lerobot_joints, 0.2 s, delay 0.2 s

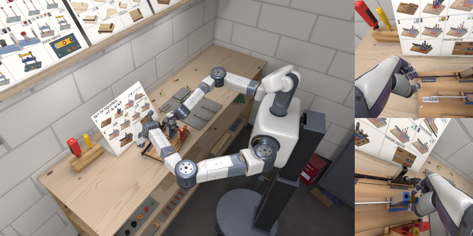R joints 91 14 -106 85 57 -86 110, 624 -53 95, 0 0 -100, 83 -56 0, 12, tips 14 27 124, 16 65 125, 7 44 68, -10 40 61, -22 40 55. L joints 86 36 -88 76 76 -62 67, 690 153 147, -13 -40 -91, -94 -25 24, 18, tips 15 -31 124, 21 -64 125, 4 -63 125, -12 -64 122, -27 -66 110. Torso joints 729. Base. Camera 172 970 1253, 26 -67 -70, -93 -36 -1
{"right_j1.pos": 91.4, "right_j2.pos": 14.4, "right_j3.pos": -105.6, "right_j4.pos": 84.9, "right_j5.pos": 57.0, "right_j6.pos": -86.2, "right_j7.pos": 109.9, "right_grip.pos": 13, "right_thumb_x.pos": 14.3, "right_thumb_y.pos": 27.2, "right_thumb_z.pos": 124.1, "right_index_x.pos": 15.7, "right_index_y.pos": 64.5, "right_index_z.pos": 125.4, "right_middle_x.pos": 6.7, "right_middle_y.pos": 44.2, "right_middle_z.pos": 68.2, "right_ring_x.pos": -9.7, "right_ring_y.pos": 39.7, "right_ring_z.pos": 60.6, "right_little_x.pos": -21.6, "right_little_y.pos": 39.6, "right_little_z.pos": 55.1, "left_j1.pos": 86.2, "left_j2.pos": 36.2, "left_j3.pos": -88.0, "left_j4.pos": 76.5, "left_j5.pos": 76.0, "left_j6.pos": -61.7, "left_j7.pos": 67.3, "left_grip.pos": 19, "left_thumb_x.pos": 14.8, "left_thumb_y.pos": -30.6, "left_thumb_z.pos": 124.2, "left_index_x.pos": 20.8, "left_index_y.pos": -63.6, "left_index_z.pos": 125.4, "left_middle_x.pos": 3.6, "left_middle_y.pos": -63.4, "left_middle_z.pos": 125.1, "left_ring_x.pos": -12.2, "left_ring_y.pos": -63.6, "left_ring_z.pos": 121.9, "left_little_x.pos": -27.2, "left_little_y.pos": -65.8, "left_little_z.pos": 109.7, "t1.pos": 728.7, "forward.pos": 0.0, "left.pos": 0.0, "turn_left.pos": 0.0}

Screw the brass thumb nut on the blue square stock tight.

{"right_j1.pos": 94.6, "right_j2.pos": 28.0, "right_j3.pos": -109.3, "right_j4.pos": 93.1, "right_j5.pos": 60.2, "right_j6.pos": -49.6, "right_j7.pos": 60.8, "right_grip.pos": 14, "right_thumb_x.pos": 14.3, "right_thumb_y.pos": 26.1, "right_thumb_z.pos": 124.1, "right_index_x.pos": 15.7, "right_index_y.pos": 66.4, "right_index_z.pos": 125.4, "right_middle_x.pos": 6.7, "right_middle_y.pos": 43.2, "right_middle_z.pos": 72.2, "right_ring_x.pos": -9.7, "right_ring_y.pos": 40.7, "right_ring_z.pos": 64.6, "right_little_x.pos": -20.6, "right_little_y.pos": 38.5, "right_little_z.pos": 58.6, "left_j1.pos": 86.4, "left_j2.pos": 36.2, "left_j3.pos": -88.0, "left_j4.pos": 76.5, "left_j5.pos": 76.2, "left_j6.pos": -61.9, "left_j7.pos": 67.2, "left_grip.pos": 19, "left_thumb_x.pos": 14.8, "left_thumb_y.pos": -30.6, "left_thumb_z.pos": 124.2, "left_index_x.pos": 20.8, "left_index_y.pos": -64.4, "left_index_z.pos": 125.1, "left_middle_x.pos": 3.6, "left_middle_y.pos": -63.5, "left_middle_z.pos": 125.1, "left_ring_x.pos": -12.1, "left_ring_y.pos": -63.6, "left_ring_z.pos": 121.9, "left_little_x.pos": -27.2, "left_little_y.pos": -66.0, "left_little_z.pos": 109.8, "t1.pos": 726.8, "forward.pos": 0.0, "left.pos": -0.1, "turn_left.pos": 0.0}
